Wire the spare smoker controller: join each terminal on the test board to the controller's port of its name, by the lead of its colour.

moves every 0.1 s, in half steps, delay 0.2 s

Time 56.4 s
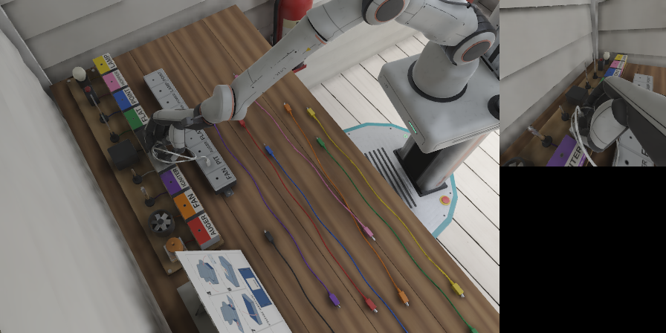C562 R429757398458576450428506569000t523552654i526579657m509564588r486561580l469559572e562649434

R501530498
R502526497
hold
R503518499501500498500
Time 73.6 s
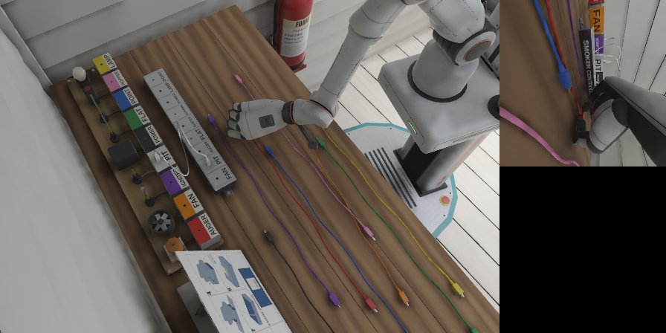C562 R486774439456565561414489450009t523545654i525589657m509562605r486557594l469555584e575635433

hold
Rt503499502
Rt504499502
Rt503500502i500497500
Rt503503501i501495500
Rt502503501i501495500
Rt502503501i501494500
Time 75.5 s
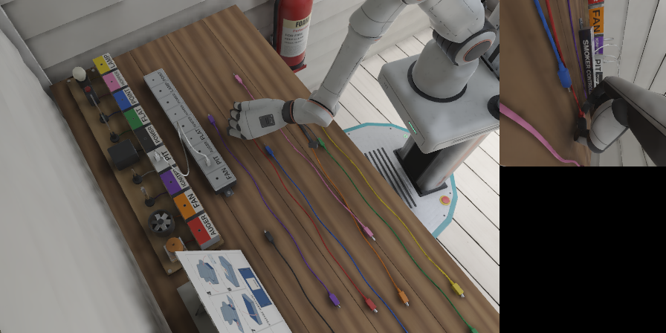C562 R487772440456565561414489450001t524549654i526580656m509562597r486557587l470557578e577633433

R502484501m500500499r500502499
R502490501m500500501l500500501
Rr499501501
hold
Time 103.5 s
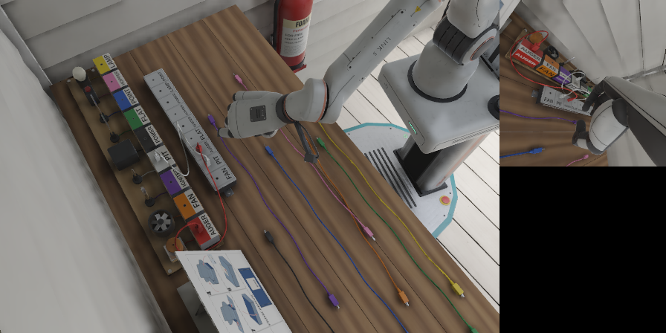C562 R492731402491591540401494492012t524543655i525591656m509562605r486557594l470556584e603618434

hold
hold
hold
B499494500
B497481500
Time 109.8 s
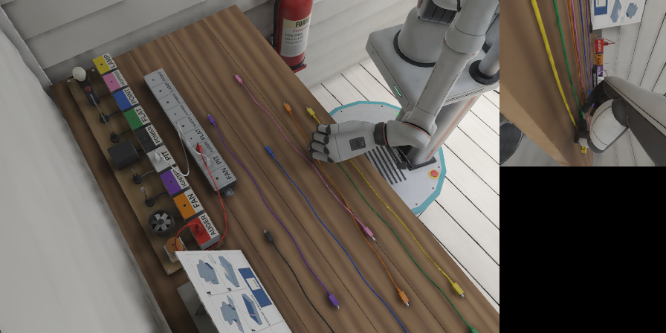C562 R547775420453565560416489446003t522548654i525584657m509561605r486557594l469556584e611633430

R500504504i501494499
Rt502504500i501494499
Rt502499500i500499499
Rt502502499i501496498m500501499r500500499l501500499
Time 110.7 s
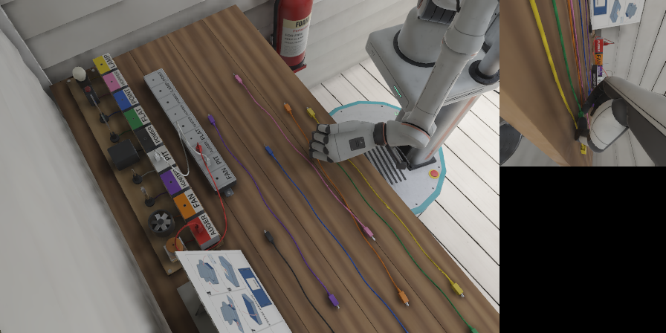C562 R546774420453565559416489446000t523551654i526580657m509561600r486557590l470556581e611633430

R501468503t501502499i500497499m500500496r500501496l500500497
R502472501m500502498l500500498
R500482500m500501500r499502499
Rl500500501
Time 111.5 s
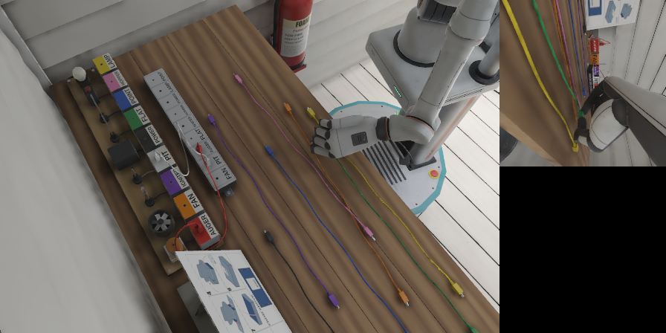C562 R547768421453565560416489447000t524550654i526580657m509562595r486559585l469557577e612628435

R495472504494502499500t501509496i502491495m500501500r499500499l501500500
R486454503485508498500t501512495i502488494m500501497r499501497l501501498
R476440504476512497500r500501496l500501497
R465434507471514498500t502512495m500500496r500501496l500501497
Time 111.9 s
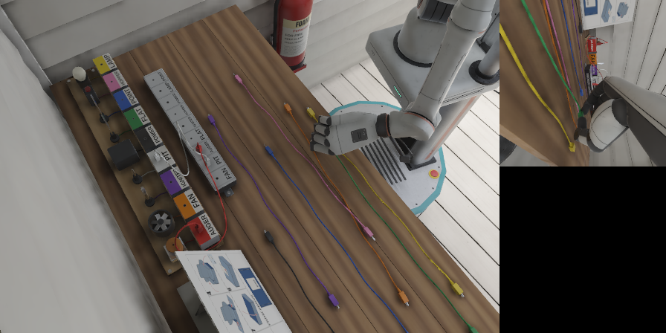C562 R545763421455569557415487449000t524551654i526579656m510563595r486559585l470558577e613624442

R457438509469516497500m500501497r500501497l500501497
R446452507467516496500m500501497r499501497
R435466507466516498500r499502498
R428478507468516499500t502513494i502487493
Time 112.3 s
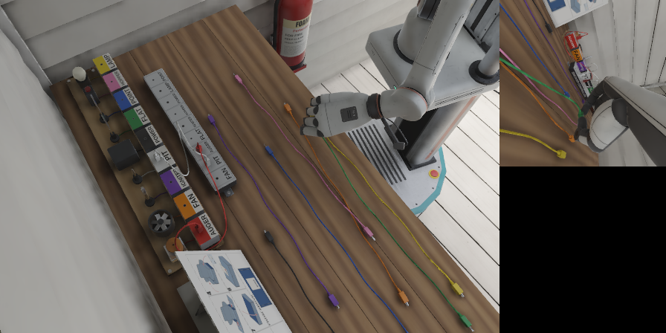C562 R534750421464584541409478466000t524551654i526579657m510564590r486560580l469559573e613615460

R425484508468514499500t503516493i503485491
R428492507468514499500t503518491i504483489
R425494508466516498500t503521490i504480488
R425498508466516498500t504523488i505478486
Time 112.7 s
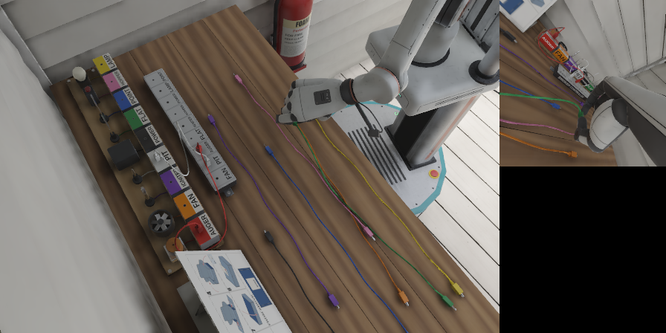C562 R520747422470592526405474481000t524551654i526579657m510564589r485561580l469559573e610614466

R425500508467514501500t504526486i505476484
R427502509467514501500
R427500509466516498500t505525486
R426500506466516498500
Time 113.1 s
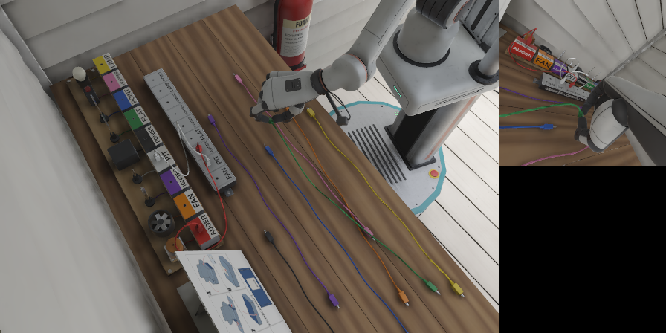C562 R503748422474596505404474498000t523552654i527579657m510564589r485561580l469559573e603616468

R426500506465516500500
R428502507465516500500
R425500508466516498500
R428502507468516499500
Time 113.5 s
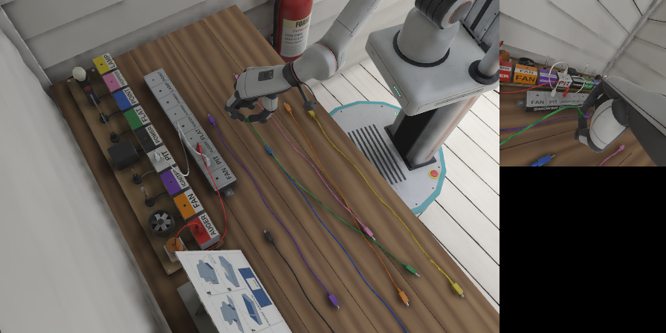C562 R487748423476595483404478516000t524552654i527579657m510564589r485561580l469559573e595618468

R426502506468516499500
R427502504466516498500
R426504506466518498500
R430508507468516499500
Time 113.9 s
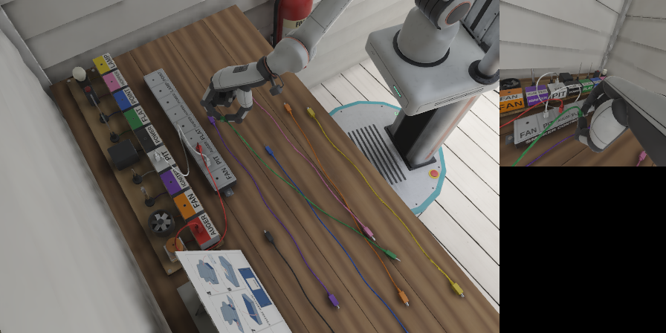C562 R468748423475588461407488534000t524552654i527579657m510564589r485561580l469559573e585623469

R434512504468516499500
R444524503472514499500
R457534502477512500500
R476542501483508501500
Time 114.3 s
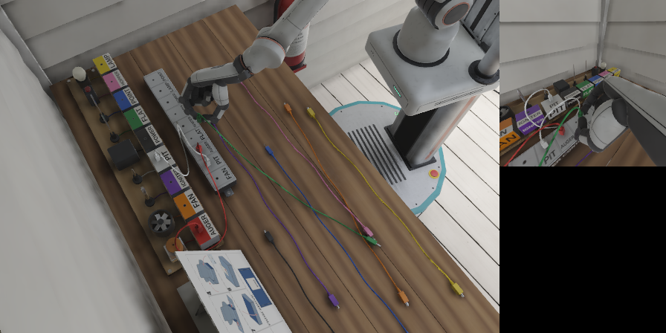C562 R454751424471579445411499545000t524552654i527579657m510564589r485561580l469559573e574630470

R491540499
R501530498
R503516499
R503506499t505521489i504479487m500500499r500501499l500500499
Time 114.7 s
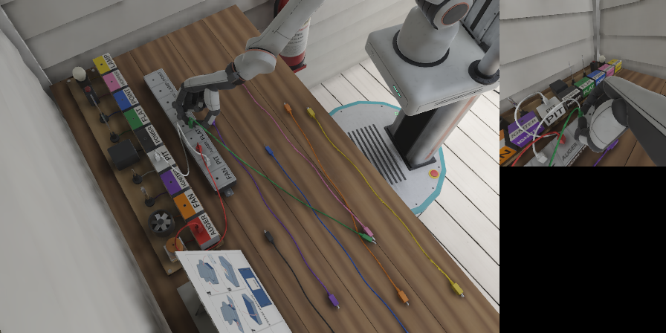C562 R451758423470575442412501547000t524552654i527579657m510564589r485561580l469559573e567635469

Rt504517492i503483490m500501497r500501497l500501498
Rt503513494i502487492l500501498
Rt503511495i502488494m500501499r500501499
Rm500500501r500500501l501500501
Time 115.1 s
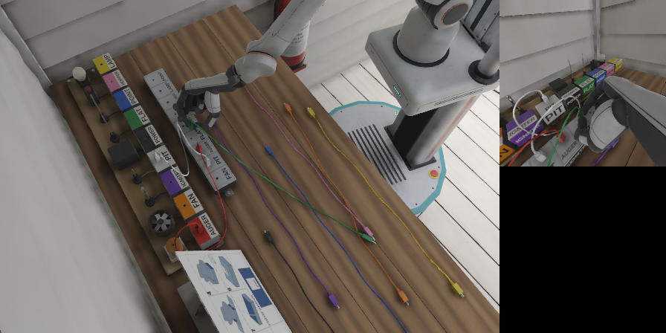C562 R451759423469575442412501547000t524551654i526579657m510565587r485562577l468560571e567636469

hold
hold
R504498500
hold
hold
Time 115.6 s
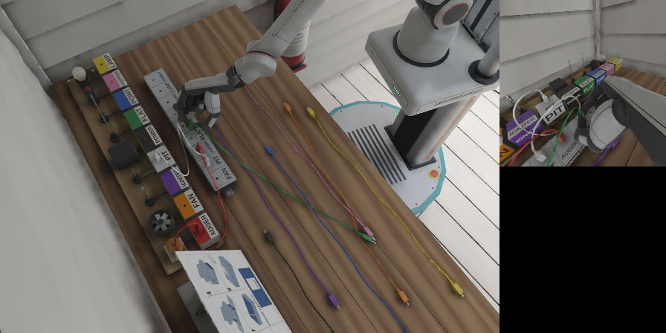C562 R451759423469575442412501547000t524551654i526579657m510565588r486562579l468560572e567636469

hold
hold
R502490501
R498478503
R487464510
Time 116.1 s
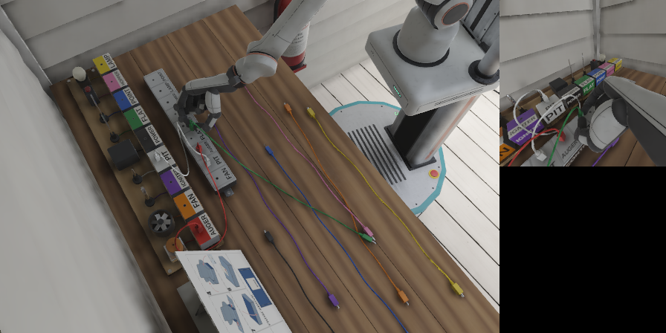C562 R452758423469575442412501547000t524551654i526579657m510565588r486562579l468560572e567635469

R471454520
R456458529
R453470530
R487492510
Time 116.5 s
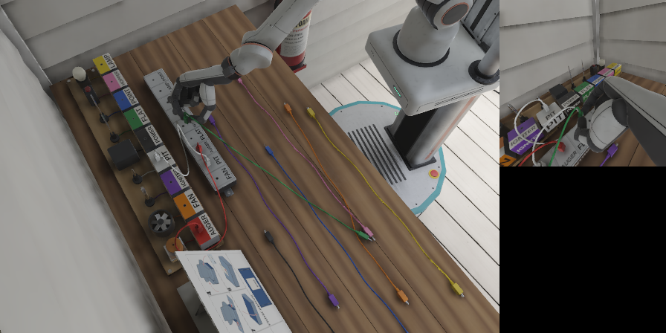C562 R444749428469575442412501547000t524551654i526579657m510565588r486562579l468560572e568634472

R523508489
R546522474t503514493i503486491m500499501l501499501
R546530474t503512494i503488493
R532534482t503513494i503487493
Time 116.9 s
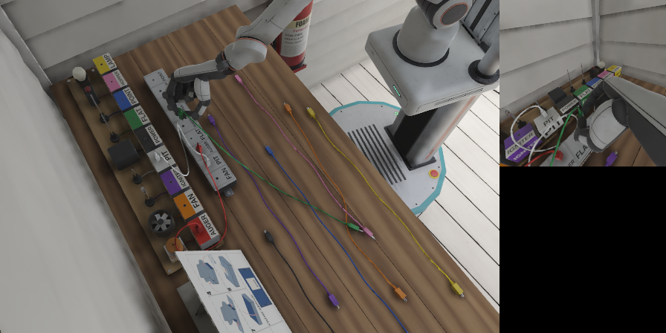C562 R449752425469575442412501547000t524551654i526579657m510564588r486562579l468560572e569633471

R514532492t502512495i502488494
R506522499498500499500
R502510501
R502502501
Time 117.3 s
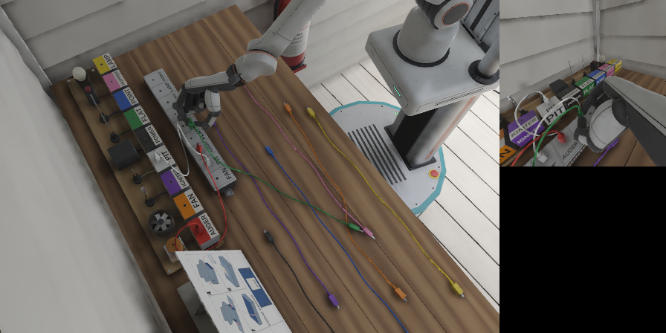C562 R452758423469575442412501547000t524551654i526579657m510564589r486562579l469559572e567636469

hold
hold
hold
R501490503
R498480503
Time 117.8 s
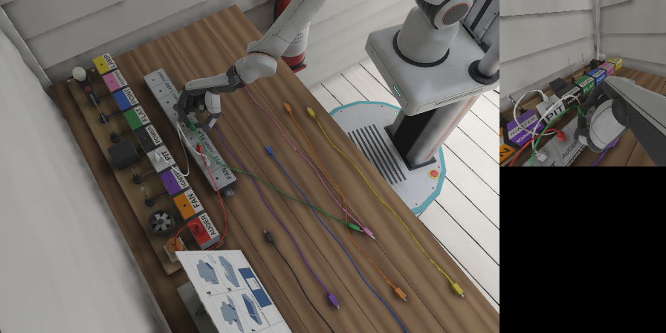C562 R452759423469575441412501547000t524551655i526579657m510564589r486562579l469559572e567636468

R489466510
R479456515
R476464516t503513494i503487492
R485484509t502512495i502488493
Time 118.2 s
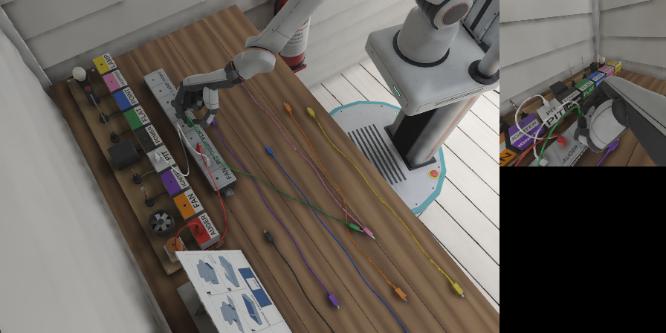C562 R449752425469575441412501547000t524551655i526579657m510564589r486562579l469559572e569634470

R509508496
R531526484
R530532486t503513494i503487493
R515530495t502512495i502489494
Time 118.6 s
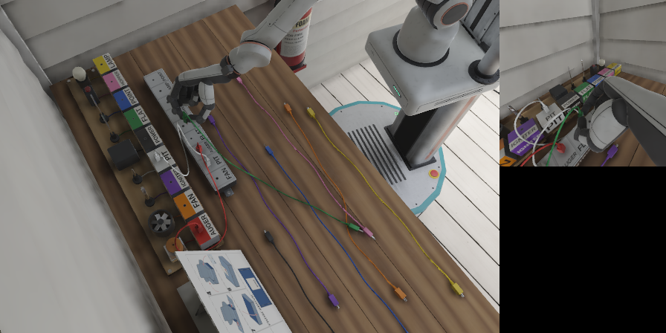C562 R451754423470575441412501547000t524551655i526579657m510564589r486562579l469559572e569634470

R504522500
R502512501
hold
R502498501
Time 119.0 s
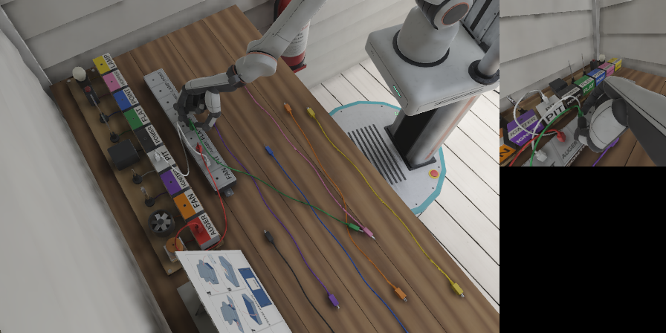C562 R452759423469575441412501547000t524551655i526579657m510564589r486562579l469559572e567636469

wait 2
R499504494
R496508488
R495516485
R495518485500500500500
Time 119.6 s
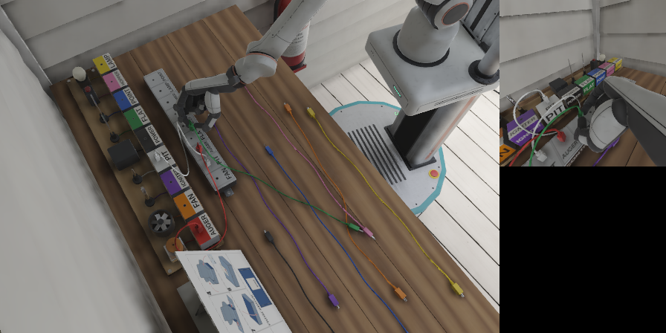C562 R451760422470575441412501547000t524551655i526579657m510564589r486562579l469559572e566637468

R498518492
R501514498
R502510501t502514494i503486493
R502508501t502517492i503484491
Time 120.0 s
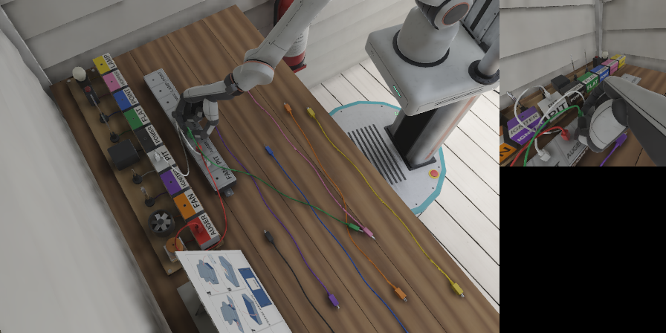C562 R450764420470575441412501547000t524551654i526579657m510564589r486562579l469559572e564640466

Rt503519491i504481489
Rt503522489i504479487
Rt504524487i505477485
Rt504526485i505475483
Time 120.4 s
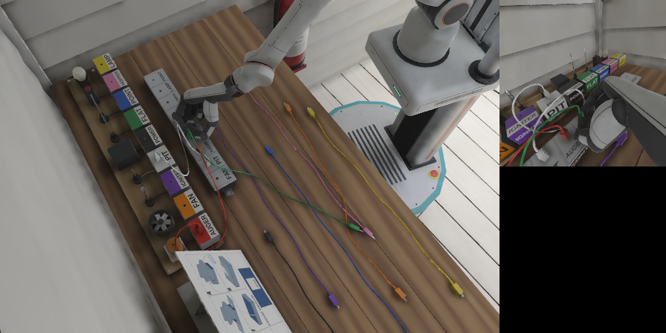C562 R450764420469575441412501547000t524551654i526579657m510564589r486562579l469559572e563640466

Rt504526486
R502504501
R502508501
R502512501
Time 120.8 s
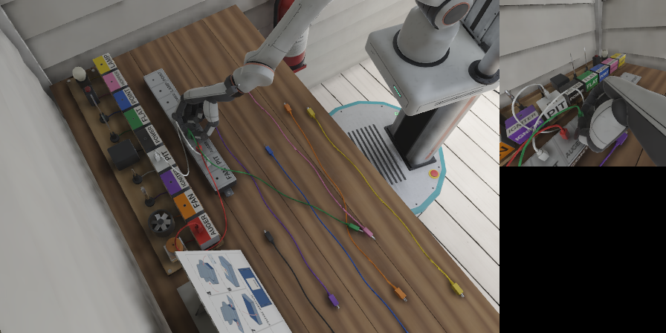C562 R450765420469575441412501547000t524551654i527579657m510564589r486562579l469559572e563640466

hold
hold
hold
hold
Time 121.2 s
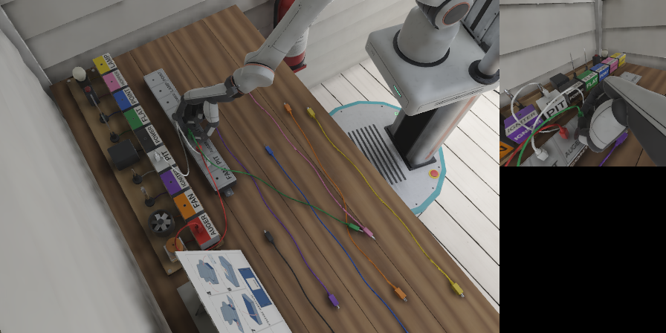C562 R450766420469575441412501547000t524551654i527579657m510564589r486562579l469559572e563641466

R502504501t503521489i503480487m499500503r500499502l501499502
R503502499t502508496i501494495m499499508r500497507l501498505
R503498499t501497500i499506499m499498515r500498508l501498507
R502488497t500494501i498509500r500497511l501497509
R500476496t500493501i498509500m500500508
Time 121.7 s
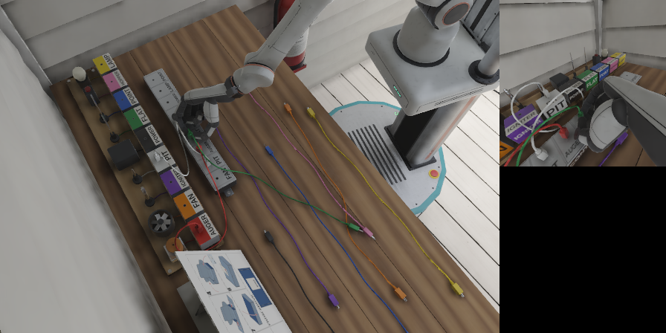C562 R450766419470575441412501547000t524551654i527580656m509562597r486559585l469557577e563641466

R499470494501500503500i498505501r500498505
R500474496502500504500t500499500i499501500r500500502l501500502
R502482497t500501500i500499500
hold
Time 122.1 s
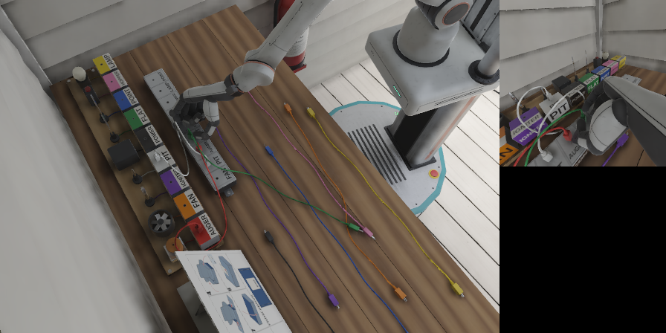C562 R450761418468575442412500547009t524545654i525589657m509562605r486557593l470555584e565638466

hold
hold
Rt500502500i500497500
Rt500504500i500495500
Rt500504500
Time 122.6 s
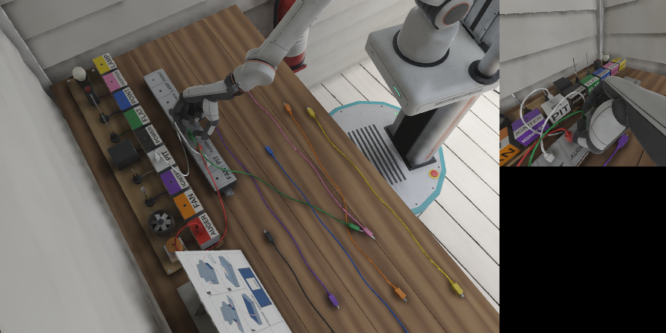C562 R450760418468575442412499547006t524547655i525587657m509562605r486557594l470555584e566638466

Rt500503500i501495500
Rt500503500i501495500
Ri501495500
Rt500503500i500495500
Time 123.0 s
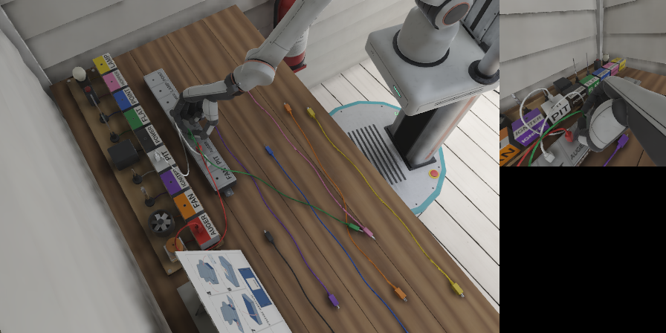C562 R450760418468575442412499547000t525551655i526582657m509562605r486557594l470555584e566638466

Rt500504500i500495500
Rt500504500i500494500
Rt501504498i501494497
Rt502515492i503485491m500500496r500500496l500501497
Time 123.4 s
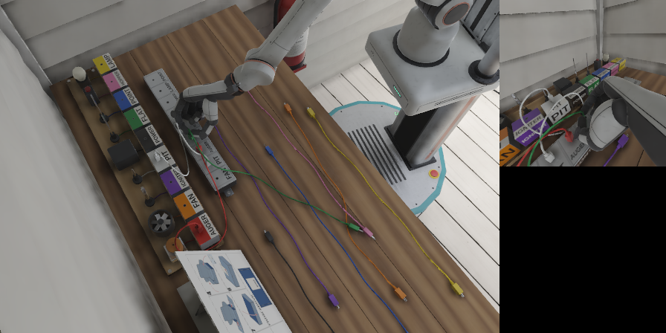C562 R450760418468575442412499547000t524553656i526577658m509562605r486557594l470555584e566638466

Rt503525485i505476484m500500495l501500496
Rt504528484i506475483r500500496l501501496
Rt503523487i505478486m500500495r500500496l501501496
R502498501t502519490i503483489r500500496
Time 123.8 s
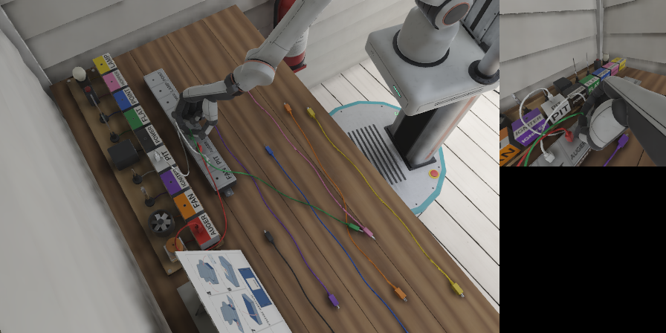C562 R450760418468575442412499547000t525556654i527574656m509562600r486557589l470556580e566638466

Rt502515493i503486492m500500496r500501496l500501497
Rt501511495i502490495m500500496r500501496l500501497
Rm500500496r500501496l500501497
R501506503i502489494m500500496r499501496l500501497
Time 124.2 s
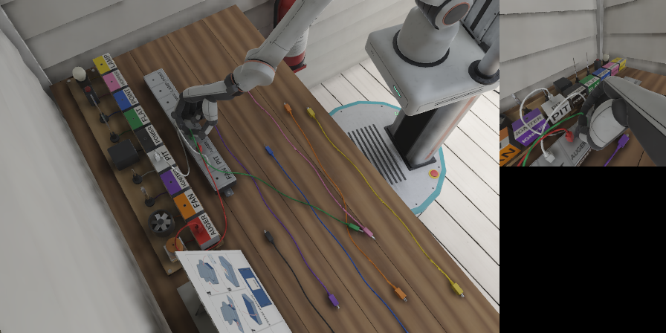C562 R450760418468575442412499547000t525556654i527575656m509562595r486558585l470557576e566638466

R501512503m500501496r499501496l500501497
R501518503t501513494i501488493r499501497l500501498
R503522502t502516492i502485491m500502498r500502498
R505526503t502518491i503483490
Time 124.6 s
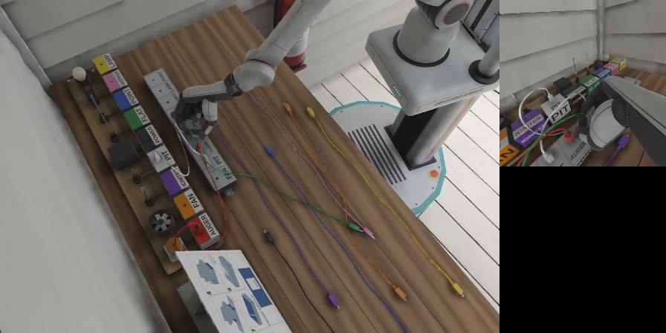C562 R449761418468575442412499547000t525555654i527574656m509563590r486559580l469559573e565639465

R505532503t503521490i504481489r500502499
R504536505t502522489i502479487
R504540505t502525488i503477486
R506546506i504478486
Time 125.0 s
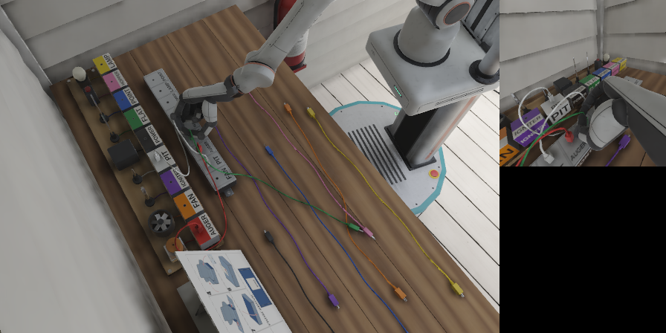C562 R449761418467575442412498547000t527556652i528573654m509564589r486561579l469559572e564640465

R506552506
Rt501524489
hold
hold
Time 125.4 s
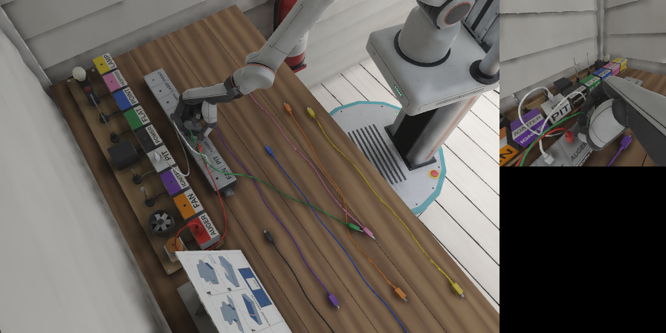C562 R449762417467575442412497547000t527556651i528573653m509564589r486561579l469559572e564640465

R507538507t501521492i503482493m500499501r500500501l500500501
R507528507t501503512i498501511m500498507r500498506l501497503
R507516507t494477523i495524520m500495509r500497512l501499506
R507510507t495467523i495535520m500499508r500499508l501498507
R504516500t493461516i495540514m500500505r500499504
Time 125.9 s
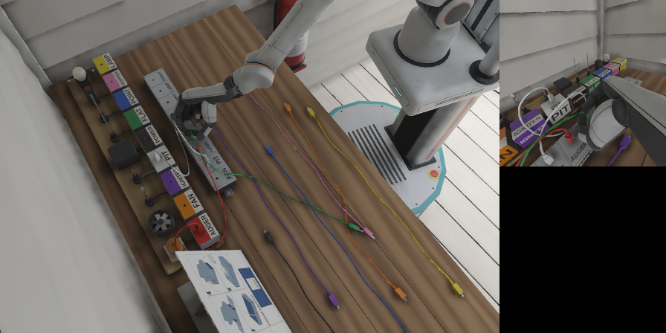C562 R449761418467575443412498547000t527555657i527573660m509562593r486559583l469557575e565639465

R497488498t498483504i498522505m500502508r500500503
R509486508t500488501i499507502l500500502
R518480516t503490500r500500503l500500502
R528458524500496500500i500498500r500499502l500500502
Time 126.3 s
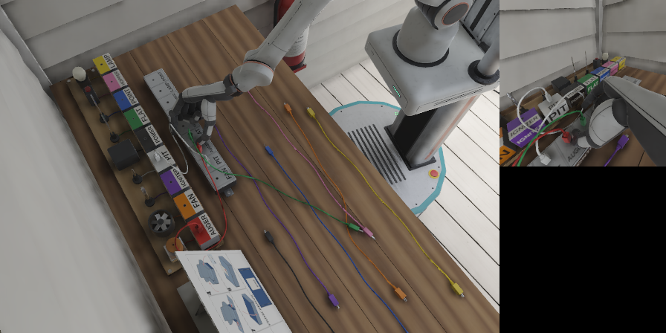C562 R450761419469575442412500547046t520521676i521615678m509562605r486558592l469556581e565639466

R539438521501490498500t500500501l501500502
R547438500502482497500t500502501
R556448478502474497500t500503500l501499502
R566464461504470498500
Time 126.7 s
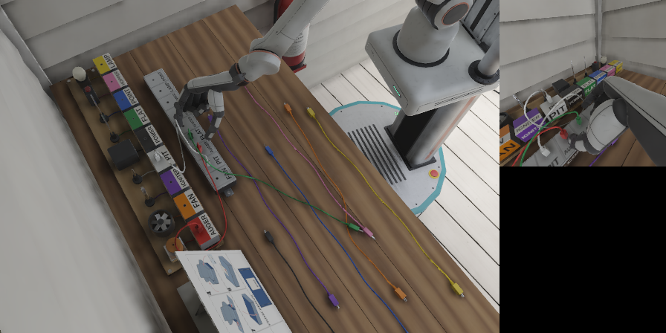C562 R456752423472576441410499543049t521518677i521613678m509562606r486557594l470556583e574629471

R576476453504468498500
R586488447503466495500
R589494447503466495500
R592498446503464495500
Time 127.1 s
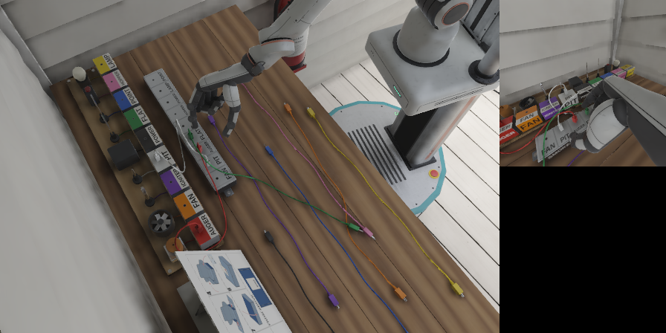C562 R474745412488578439402500519046t522520676i521613678m509562606r486557594l470555585e583623472

R590500445503464495500
R592500446503464495500
R592500446503462495500
R592500446503462495500
